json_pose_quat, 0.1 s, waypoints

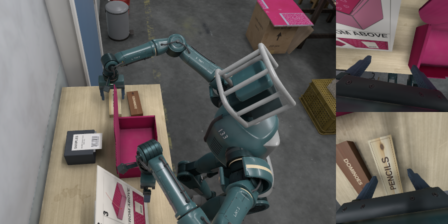R 583 -236 40, 0 1 -100, 99 17 1, 82. L 386 229 111, 0 0 -100, 0 -100 0, 110. Base. Camera 376 657 1014, -5 -64 -76, -100 -2 7
{"right": {"position": [0.583, -0.236, 0.040], "rotation": [0.002, -0.645, -0.764, -0.006], "gripper": 0.082}, "left": {"position": [0.386, 0.229, 0.111], "rotation": [0.000, 1.000, 0.000, 0.000], "gripper": 0.110}, "base": [0.000, 0.000, 0.000]}

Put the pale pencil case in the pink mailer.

{"right": {"position": [0.583, -0.236, 0.020], "rotation": [0.002, -0.645, -0.764, -0.007]}}
